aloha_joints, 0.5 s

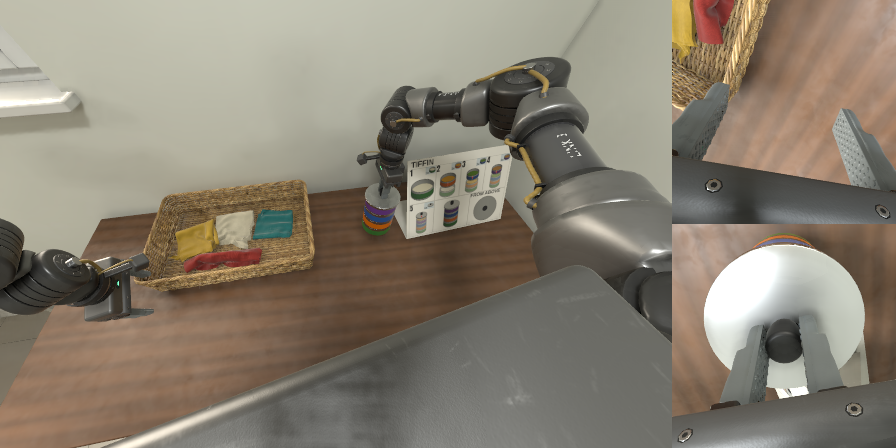R joints 94 35 -117 77 -66 9 51, 591 -351 206, 0 0 -100, 99 -15 0, 24. L joints 101 56 -119 129 -62 -21 69, 444 338 243, 26 -4 -97, -97 -3 -26, 80. Torso joints 888. Base. Camera 120 -24 775, 56 -19 -81, -32 -95 0
[1.760, 0.979, -2.086, 2.251, -1.087, -0.367, 1.206, 0.73, 1.636, 0.610, -2.050, 1.338, -1.148, 0.151, 0.898, 0.22, 0.888, 0.000, 0.000, 0.000]

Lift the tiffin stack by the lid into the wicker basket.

[1.759, 0.982, -2.086, 2.254, -1.086, -0.369, 1.205, 0.73, 1.657, 0.619, -2.042, 1.360, -1.169, 0.154, 0.907, 0.00, 0.889, 0.000, 0.000, 0.000]
